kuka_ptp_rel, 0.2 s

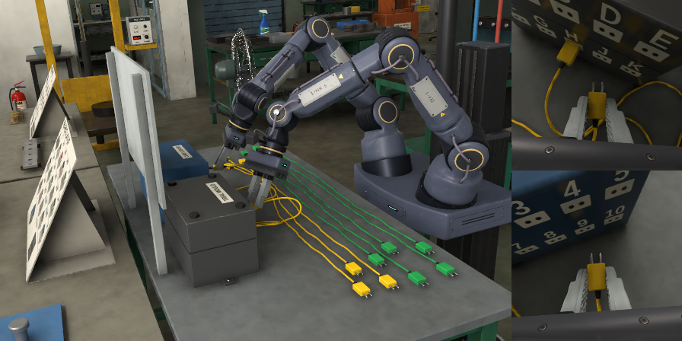R joints -3 33 6 91 -55 41 56, 609 -214 930, 48 -14 -87, -27 -96 0, 21. L joints -29 44 -11 83 -44 45 68, 615 93 926, 46 18 -87, 37 -93 0, 21. Torso joints 453. Camera 1033 1238 1456, -33 -88 -35, -93 37 -6

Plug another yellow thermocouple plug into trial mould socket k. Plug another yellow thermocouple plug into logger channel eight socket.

R: PTP_REL {A1 1.94, A2 1.22, A3 2.95, A4 -0.95, A5 1.46, A6 -1.67, A7 -8.04}
R: GRIP(0.0)
L: PTP_REL {A1 2.56, A2 0.47, A3 2.90, A4 -0.41, A5 -0.21, A6 -3.04, A7 -7.66}
L: GRIP(0.0)
